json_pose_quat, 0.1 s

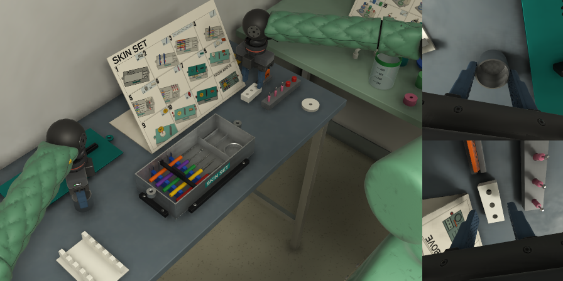R 880 -376 60, 0 0 -100, -96 -26 0, 46. L 800 267 43, 0 0 -100, 95 -32 0, 49. Camera -65 519 1099, 56 -43 -71, -60 -80 1
{"right": {"position": [0.880, -0.376, 0.060], "rotation": [0.002, 0.795, -0.606, -0.001], "gripper": 0.046}, "left": {"position": [0.800, 0.267, 0.043], "rotation": [0.000, -0.813, -0.582, 0.001], "gripper": 0.049}}

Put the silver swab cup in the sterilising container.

{"right": {"position": [0.880, -0.376, 0.053], "rotation": [0.002, 0.796, -0.605, 0.001]}, "left": {"position": [0.800, 0.267, 0.044], "rotation": [0.000, -0.813, -0.582, 0.000], "gripper": 0.044}}
